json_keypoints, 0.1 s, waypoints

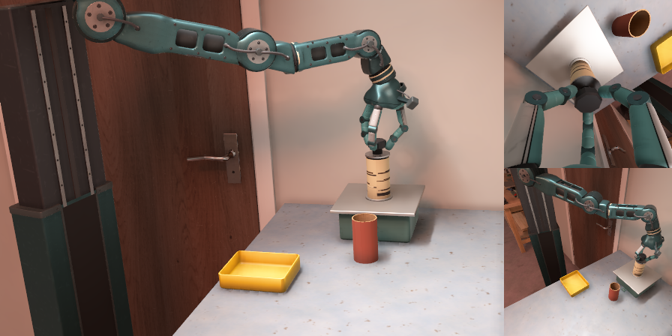R 501 447 1104, -17 -11 -98, -80 -57 20, 38, tips 0 -28 152, 23 14 151, -23 13 151. Base. Camera 1188 -1131 1570, -53 80 -28, 84 53 -8
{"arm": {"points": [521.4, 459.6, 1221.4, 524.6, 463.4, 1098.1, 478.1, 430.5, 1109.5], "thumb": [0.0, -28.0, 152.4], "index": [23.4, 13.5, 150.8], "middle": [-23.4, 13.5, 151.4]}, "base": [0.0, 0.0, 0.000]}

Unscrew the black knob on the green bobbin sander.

{"arm": {"points": [522.7, 457.9, 1223.4, 520.9, 460.2, 1101.3, 484.9, 435.1, 1109.6], "thumb": [0.0, -26.5, 151.9], "index": [21.4, 12.5, 150.4], "middle": [-20.9, 12.0, 151.4]}}
